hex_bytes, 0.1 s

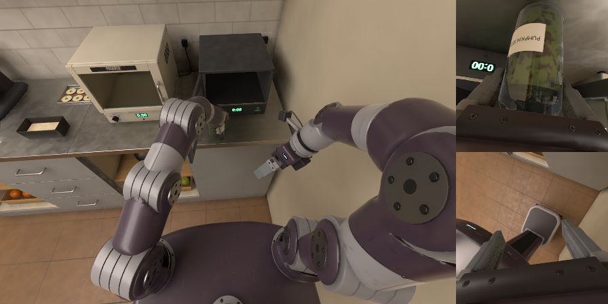R 126 486 280, -41 91 6, 73 29 62, 94. L -61 667 662, -8 71 70, -99 -1 -10, 87. Camera 777, 0 83 56, 100 0 0

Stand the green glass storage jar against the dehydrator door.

80080080080080080000080D80180C800800800416
